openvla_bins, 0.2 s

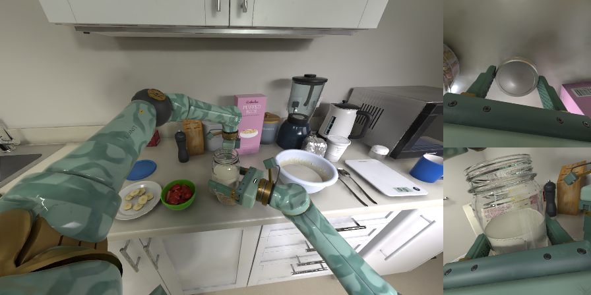R -4 83 452, -88 -26 41, 48 -46 75, 80. L 35 61 677, 1 86 52, 17 -51 84, 73. Camera 454, 0 -85 -53

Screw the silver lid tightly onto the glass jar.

128 128 128 128 128 128 162 128 97 109 130 135 132 146
